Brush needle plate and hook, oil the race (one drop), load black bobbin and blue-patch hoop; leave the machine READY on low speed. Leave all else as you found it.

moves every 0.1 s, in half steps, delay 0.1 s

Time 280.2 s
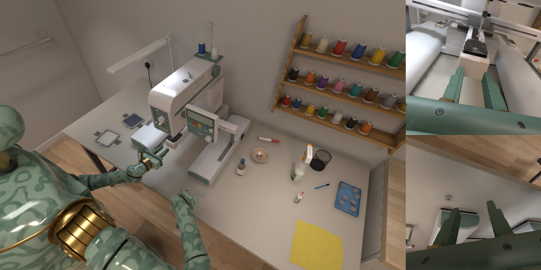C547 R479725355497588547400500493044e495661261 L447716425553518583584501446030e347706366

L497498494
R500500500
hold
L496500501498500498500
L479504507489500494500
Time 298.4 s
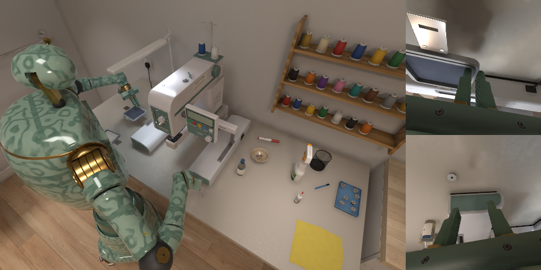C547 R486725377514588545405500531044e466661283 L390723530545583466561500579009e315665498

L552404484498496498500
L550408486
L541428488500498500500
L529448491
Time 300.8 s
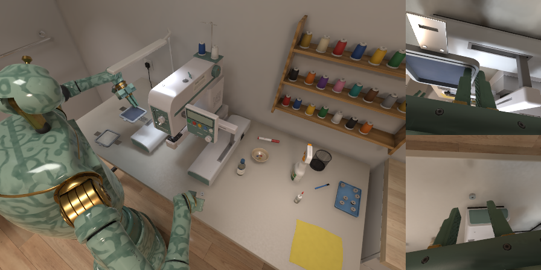C547 R488725354512588545403500526044e473661259 L396703499548582469555500584008e314658471

hold
hold
hold
hold
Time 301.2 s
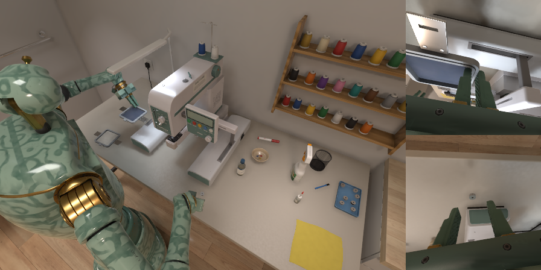C547 R488725354512588545403500526044e473661259 L396704499548582469555500584008e314658471

hold
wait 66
R498498502 L502500500
R489488518504502499500 L521500503
R475478536508504497500 L543500505
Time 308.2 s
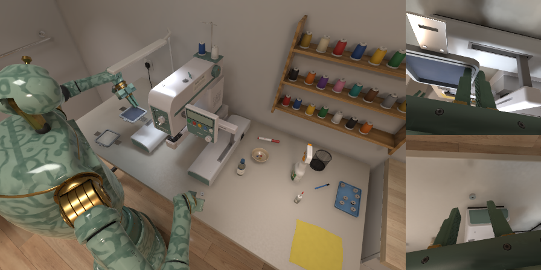C547 R488725355512588546403500526044e473662260 L397704499548582469555500584008e316659471

R463468558512504496500 L564500506
R453458574516506496500 L576500506
R450454581517506493500 L580500508
R448452581517506493500 L580500508502500500500
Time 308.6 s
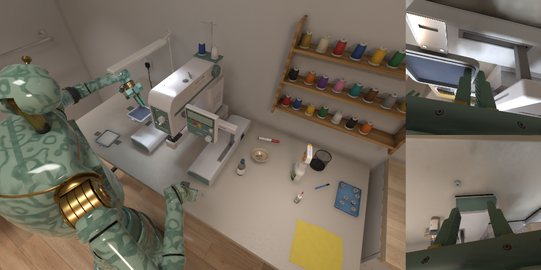C547 R479717368517583553405501530044e471676269 L412704501548582468555501584008e331665473

R448450581517506493500 L580500506
R448450583517506495500 L579500500
R448452583517508495500 L575500490
R446452581517508493500 L570500483
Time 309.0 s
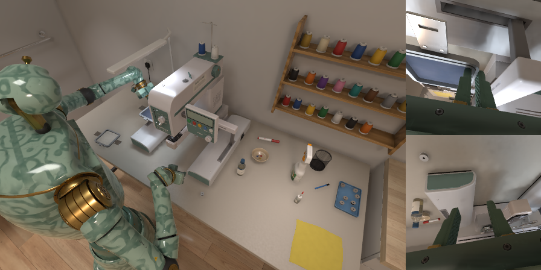C547 R468707387524574562406501535044e466692289 L429705501547582469555500583008e349666474

R446452579517506493500 L563500474
R448452581517506495500 L560500466
R449454579516506496500 L548500468
R451454574515506494500 L537500476
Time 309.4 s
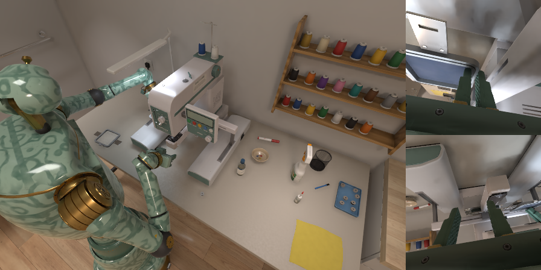C547 R456696405531565570408500540044e456702313 L443705496547582469555500584008e359667472

R459462559513504494500 L520500487
R472474539510502496500
R487488518
R495496505
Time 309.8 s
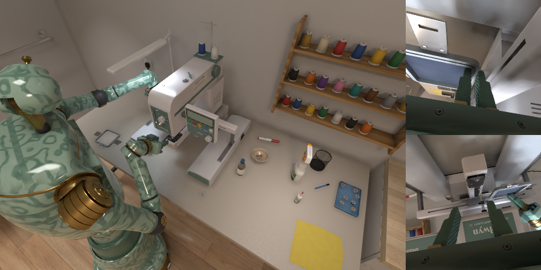C547 R448689417535558574409500542044e450703325 L447706493548582469555500584008e361667471

hold
hold
hold
hold
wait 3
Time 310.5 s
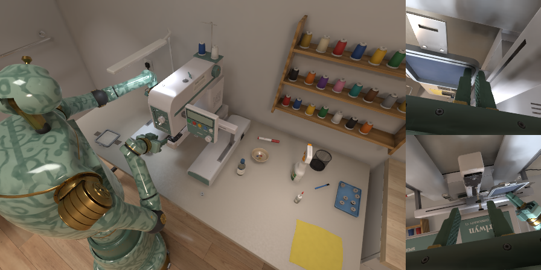C547 R448689417535558574409500542044e450703325 L447706493548582469555500584008e361667471

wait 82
L518498485
L538498472
L553500461500498500500
L560500456
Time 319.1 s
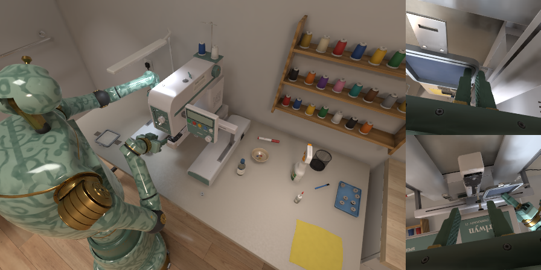C547 R448689417535558574409500542044e450703325 L456706487548582469554500584008e366668470

L560500456
L558498457498498498500
L551498462
L540498470
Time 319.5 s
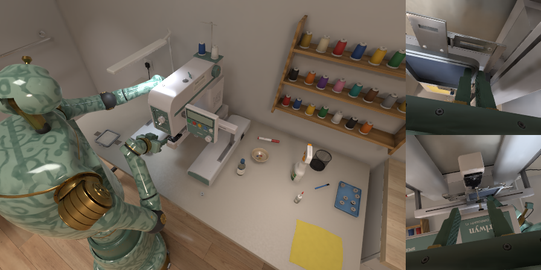C547 R448689417535558574409500542044e450703325 L467706479548582469554500584008e376668465

L522498482
hold
hold
hold
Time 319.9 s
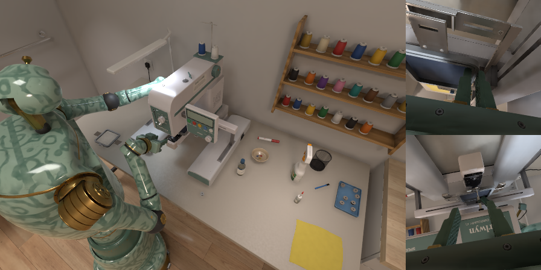C547 R448689417535557574409500542044e450703325 L470706477549582469554500584008e378667464

hold
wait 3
L506502497500500498500
L510506496497498496500
L506506497497498496500
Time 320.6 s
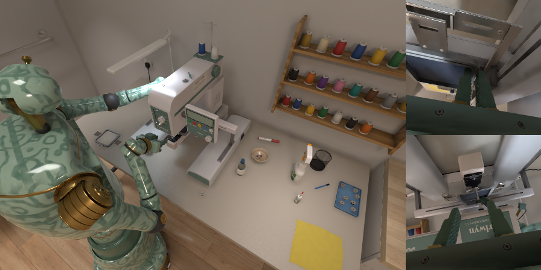C547 R448689417535557574409500542044e450703325 L471707477550581469553500585008e379668464

L500506498497500496500
hold
hold
L500498500
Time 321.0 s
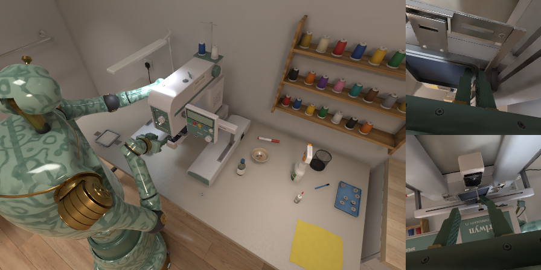C547 R448689417535558574409500542044e450703325 L472708477551580468553500585008e378669463

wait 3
L496498501
L492498503
L490500504
L492500503
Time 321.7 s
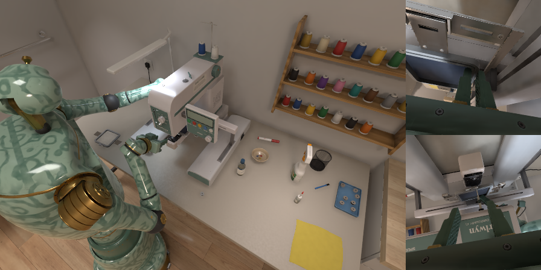C547 R448689417535557574409500542044e450703325 L471708477551580468553500585008e377669464

L496498503
L500498498
hold
hold
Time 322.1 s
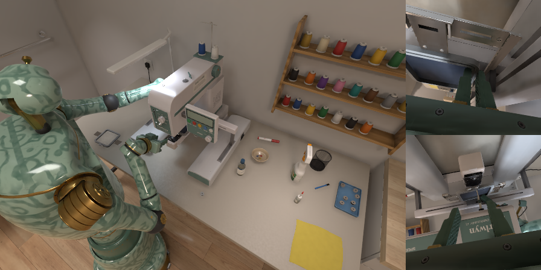C547 R448689417535557574409500542044e450703325 L470708477551580468553500585008e377669464

L500498500
hold
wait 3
L500502500503500504500
L500504500
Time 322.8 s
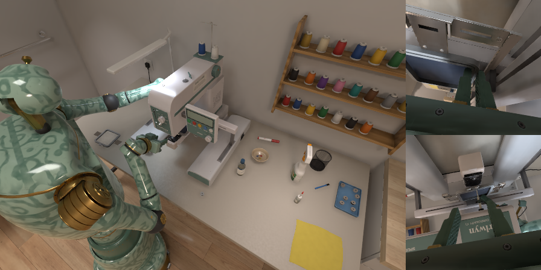C547 R448689417535557574409500542044e450703325 L470709477550581469553500585008e378669464

L502504498502500502500
L500506498500500502500
L500506498
hold
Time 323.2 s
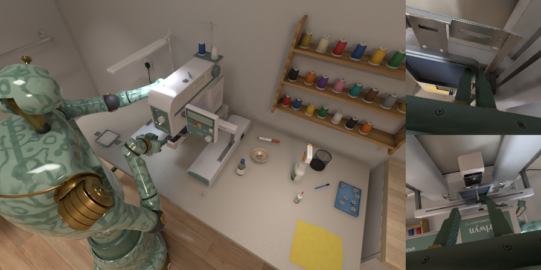C547 R448689417535557574409500542044e450703325 L471710477548582469553500585009e379668463

L500498500
hold
hold
hold
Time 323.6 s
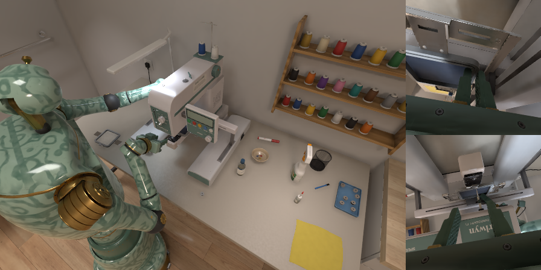C547 R448689417535557574409500542044e450703325 L471709477549582469553500585008e378668463

hold
hold
L500498498500500500510
L500498498500500498508
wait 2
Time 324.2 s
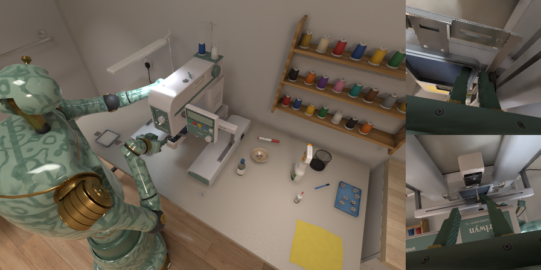C547 R448689417535557574409500542044e450703325 L471709477549581469553500585016e378669464

L498498500
L494490501
L489482506
L485478508
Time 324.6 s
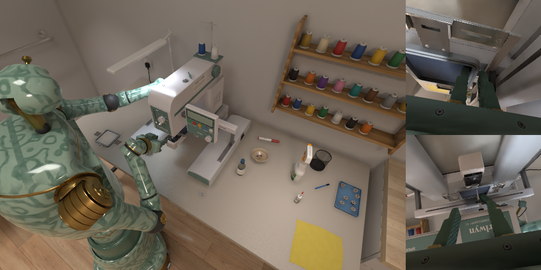C547 R448689417535557574409500542044e450703325 L469707478549581469553500585016e377668464

L485478508
L490484504
hold
hold
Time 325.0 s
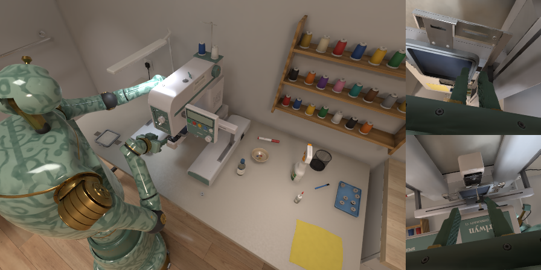C547 R448689417535557574409500542044e450703325 L467704479549581469553500585016e375667466

R519494493509504503500 L479498511
R542488483519506503500 L453494523
R565482474529510506500 L428490533
R584476467538514508500 L412486536498500498506
